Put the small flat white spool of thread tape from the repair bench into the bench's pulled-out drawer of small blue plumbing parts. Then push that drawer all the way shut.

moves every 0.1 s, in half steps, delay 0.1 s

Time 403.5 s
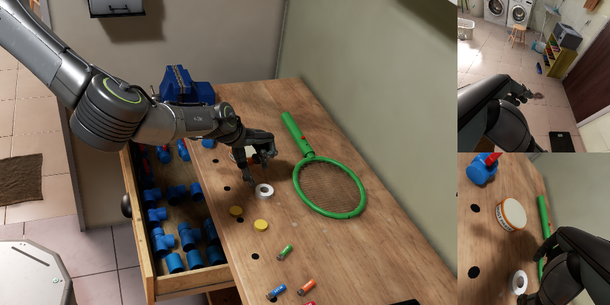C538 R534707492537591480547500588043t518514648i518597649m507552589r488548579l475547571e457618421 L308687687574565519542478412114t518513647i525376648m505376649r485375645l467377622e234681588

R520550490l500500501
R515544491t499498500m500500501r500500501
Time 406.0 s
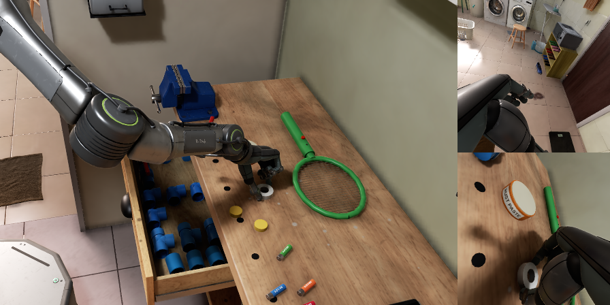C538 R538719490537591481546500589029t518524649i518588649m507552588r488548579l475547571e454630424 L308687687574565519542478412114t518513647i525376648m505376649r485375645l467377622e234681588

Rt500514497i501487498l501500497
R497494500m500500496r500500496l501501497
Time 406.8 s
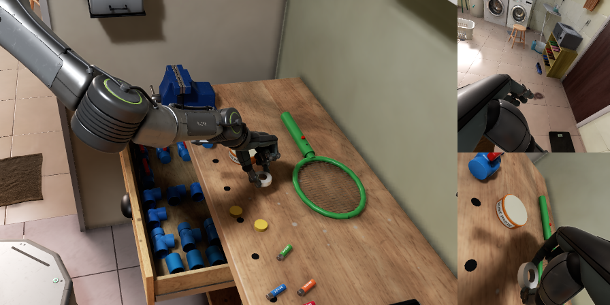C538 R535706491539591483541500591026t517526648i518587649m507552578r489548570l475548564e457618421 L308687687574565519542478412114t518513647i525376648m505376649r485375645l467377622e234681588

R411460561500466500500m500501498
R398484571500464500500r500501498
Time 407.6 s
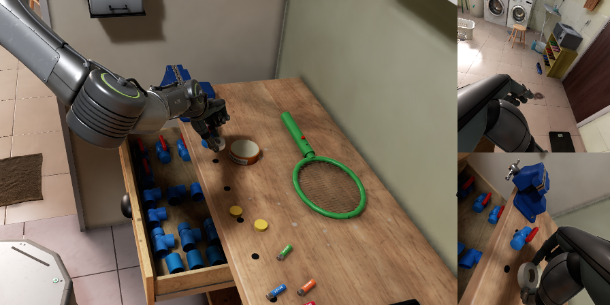C538 R502700517543590500499500600027t517526648i518587649m507554575r488551567l474550560e457614419 L308687687574565519542478412114t518513647i525376648m505376649r485375645l467377622e234681588

R392504579500460500500
R392504579500462500500
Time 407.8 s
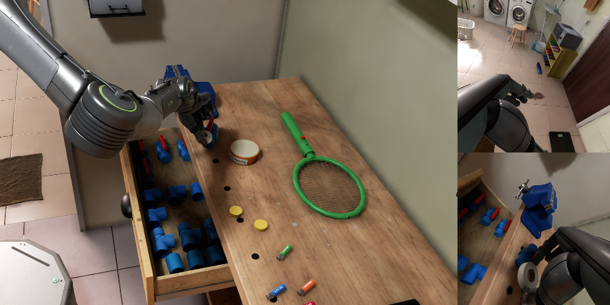C538 R493701524543590506487500599027t517526648i518587649m507554575r488551567l474550560e455621419 L308687687574565519542478412114t518513647i525376648m505376649r485375645l467377622e234681588

R393506581501462502500
R399518576500464503500
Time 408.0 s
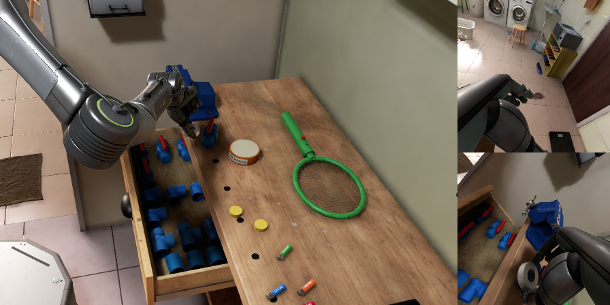C538 R483701532542590510476501597027t517526648i518587649m507554575r488551567l474550560e453628421 L308687687574565519542478412114t518513647i525376648m505376649r485375645l467377622e234681588

R421546561500470503500
R445576543500478503500
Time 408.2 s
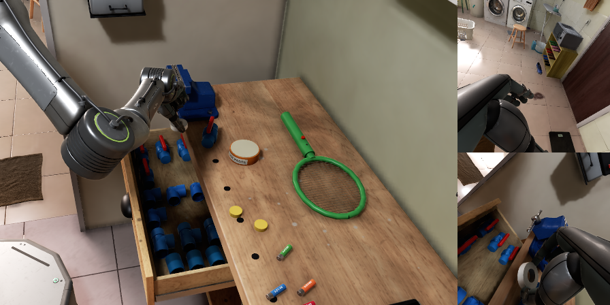C538 R475703538541590514465501594027t517526648i518587649m507554575r488551567l474550560e449638425 L308687687574565519542478412114t518513647i525376648m505376649r485375645l467377622e234681588

R470600523501486502500
R485608509501490502500
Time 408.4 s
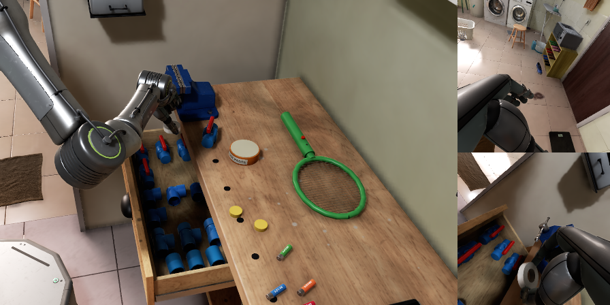C538 R471710542539590517459501591027t517526648i518587649m507554575r488551567l474550560e444649429 L308687687574565519542478412114t518513647i525376648m505376649r485375645l467377622e234681588

R494610502501494502500
R497604502
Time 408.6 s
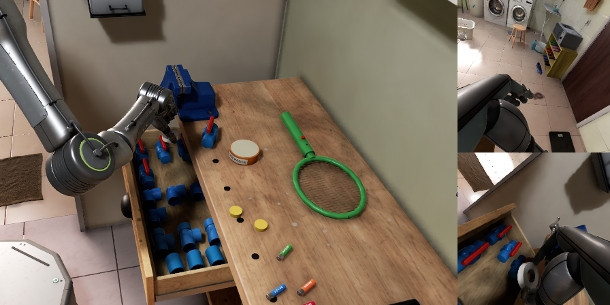C538 R470719543539590518457500590027t517526648i518587649m507554575r488551567l474550560e438657432 L308687687574565519542478412114t518513647i525376648m505376649r485375645l467377622e234681588

R497586502500496500500
R497564500
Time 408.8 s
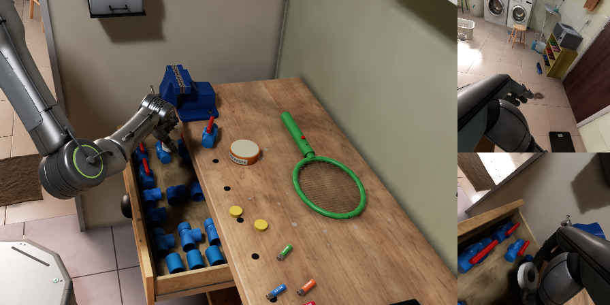C538 R470728543538591519456500590027t517526648i518587649m507554575r488551567l474550560e432663435 L308687687574565519542478412114t518513647i525376648m505376649r485375645l467377622e234681588

R499534498
R499514498
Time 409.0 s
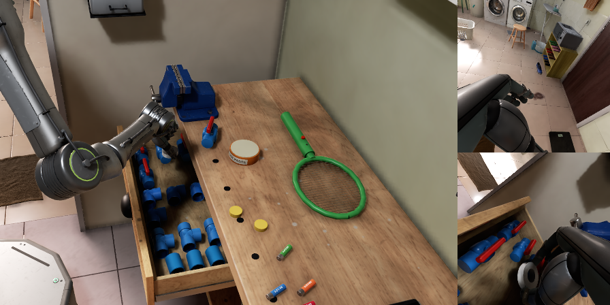C538 R469734544538591519455500589027t517526648i518587649m507554575r488551567l474550560e429667437 L308687687574565519542478412114t518513647i525376648m505376649r485375645l467377622e234681588

hold
hold
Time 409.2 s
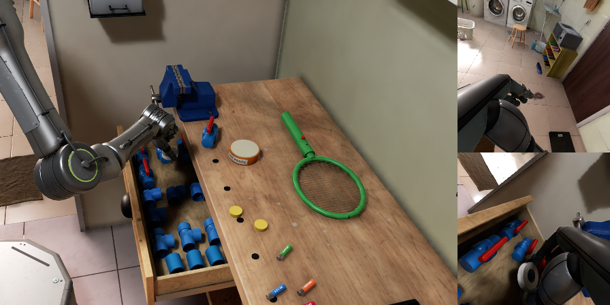C538 R469734544538590519455500589027t517526648i518587649m507554575r488551567l474550560e429668438 L308687687574565519542478412114t518513647i525376648m505376649r485375645l467377622e234681588

R499520498
R500542497
R502566496
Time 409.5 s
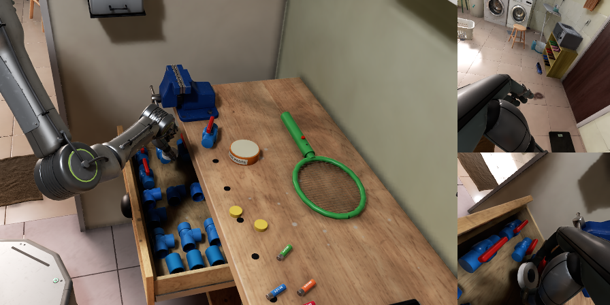C538 R469735544538590519455500589027t517526648i518587649m507554575r488551567l474550560e428668438 L308687687574565519542478412114t518513647i525376648m505376649r485375645l467377622e234681588

R504574499500502500500
R508572501
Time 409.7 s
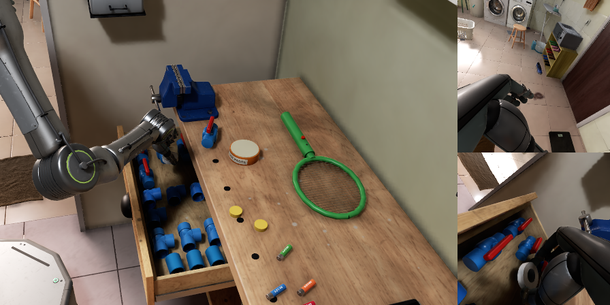C538 R470740544538590519455500589027t517526648i518587649m507554575r488551567l474550560e426670440 L308687687574565519542478412114t518513647i525376648m505376649r485375645l467377622e234681588

R510562503
R511552501500500500500
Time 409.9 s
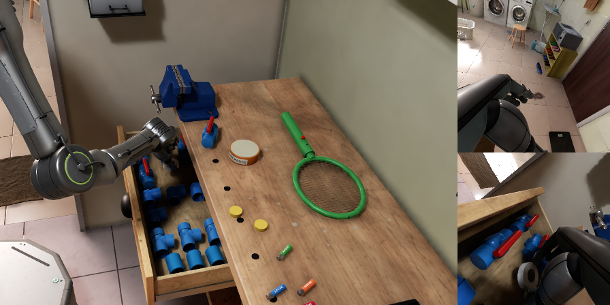C538 R470745544538591519455500590027t517526648i518587649m507554575r488551567l474550560e424673443 L308687687574565519542478412114t518513647i525376648m505376649r485375645l467377622e234681588

R508546501
R508540501
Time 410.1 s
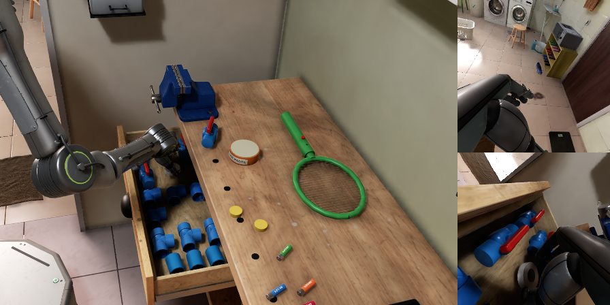C538 R471752544538591519456500590027t517526648i518587649m507554575r488551567l474550560e423674446 L308687687574565519542478412114t518513647i525376648m505376649r485375645l467377622e234681588

R506532501
R504522499
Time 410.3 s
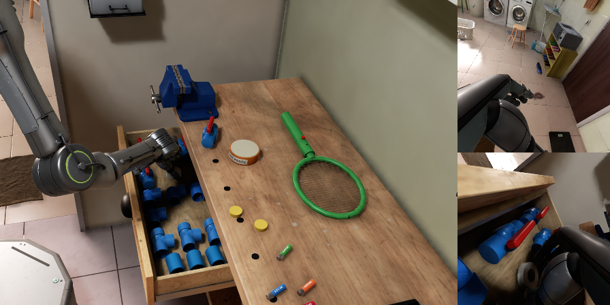C538 R472755544538591519456500590027t517526648i518587649m507554575r488551567l474550560e423676448 L308687687574565519542478412114t518513647i525376648m505376649r485375645l467377622e234681588

hold
hold
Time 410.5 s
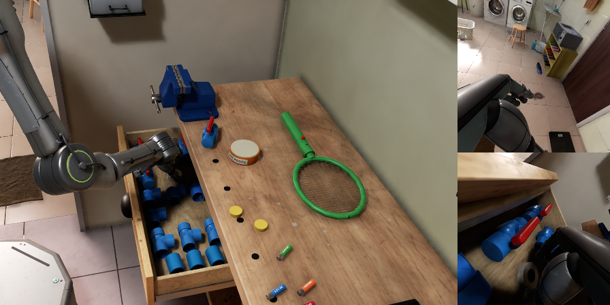C538 R473758544538591519456500590027t517526648i518587649m507554575r488551567l474550560e423676449 L308687687574565519542478412114t518513647i525376648m505376649r485375645l467377622e234681588

hold
Rt502510498i501490498
Rt500503500i500497500
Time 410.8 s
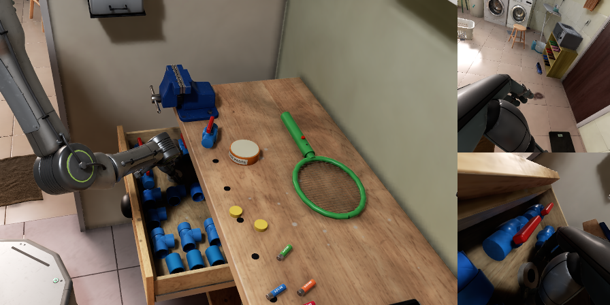C538 R473758544538591519456500590027t517526648i518587649m507554575r488551567l474550560e423676449 L308687687574565519542478412114t518513647i525376648m505376649r485375645l467377622e234681588

Rt500499500i500501500
hold
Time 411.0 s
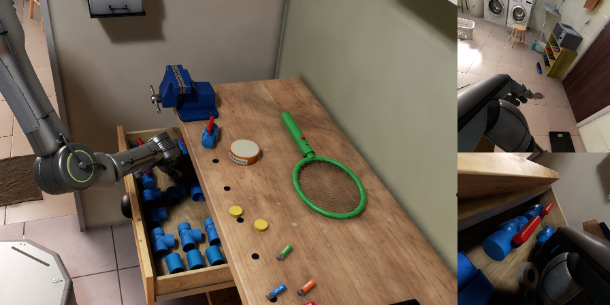C538 R473758544538591519456500590027t517525648i518587649m507554575r488551567l474550560e423676449 L308687687574565519542478412114t518513647i525376648m505376649r485375645l467377622e234681588

Ri500501500
Rt500499500
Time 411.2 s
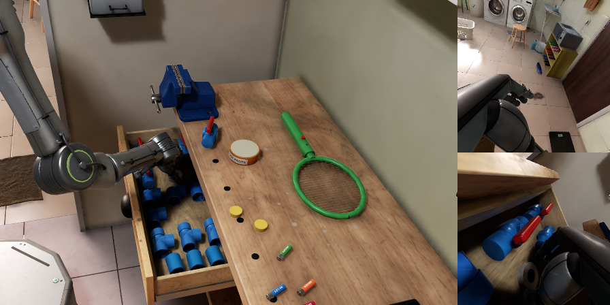C538 R473758544538591519456500590030t517524648i518589649m507554575r488551567l474550560e423676449 L308687687574565519542478412114t518513647i525376648m505376649r485375645l467377622e234681588

Rt500497500i500503500
Rt500494500i500505500m500499504r500499502l501498502
Rt500496500i500504500m500498508r500499505l500499504
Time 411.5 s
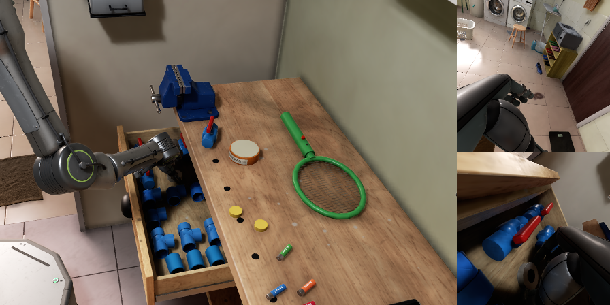C538 R473758544538591519456500590031t517523648i518590649m507554575r488551567l474550560e423676449 L308687687574565519542478412114t518513647i525376648m505376649r485375645l467377622e234681588

Rt501498500i500501500m500498509r500497506l501497504
R499498498m500500507r500499507l501499506
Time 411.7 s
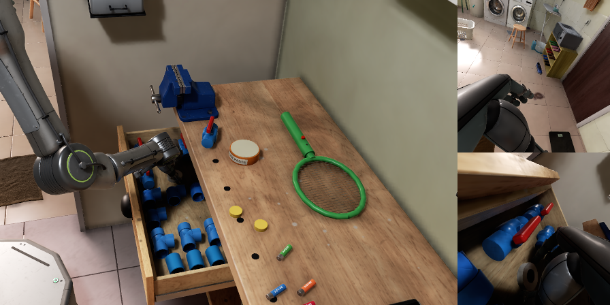C538 R473758544538591519456500590036t517519648i518593649m507552579r488550569l474548563e423676449 L308687687574565519542478412114t518513647i525376648m505376649r485375645l467377622e234681588

R496488498m500500505r500499505l500500504
R493474498m500500504r500501504l500500504
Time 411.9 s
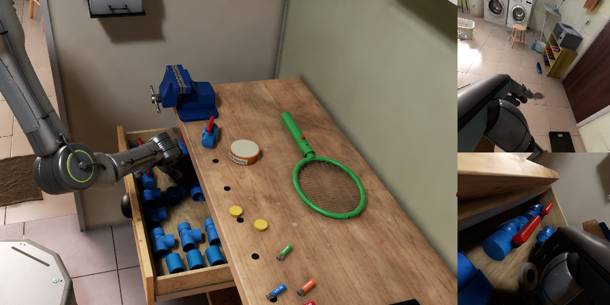C538 R473758544538591519456500590036t518519648i518593649m507552584r488548573l475547566e423676449 L308687687574565519542478412114t518513647i525376648m505376649r485375645l467377622e234681588

R489458496r500500503
R485446494
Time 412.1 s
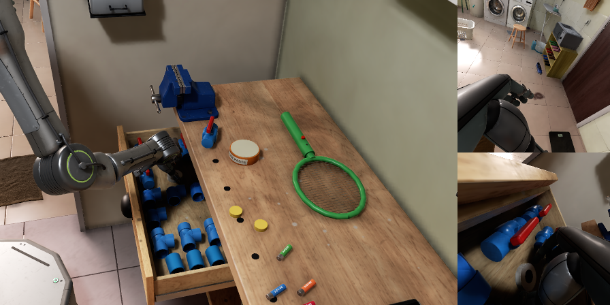C538 R473756544538591519456500590036t518519648i518593649m507552587r488548576l474547569e423676448 L308687687574565519542478412114t518513647i525376648m505376649r485375645l467377622e234681588

R482428493l501500501
R484414495
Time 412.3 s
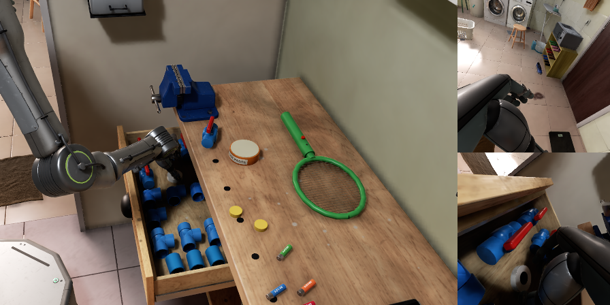C538 R471752544538591519456500590036t518519648i518593649m507551588r489548578l474547570e424674445 L308687687574565519542478412114t518513647i525376648m505376649r485375645l467377622e234681588

R488406494
R493408498
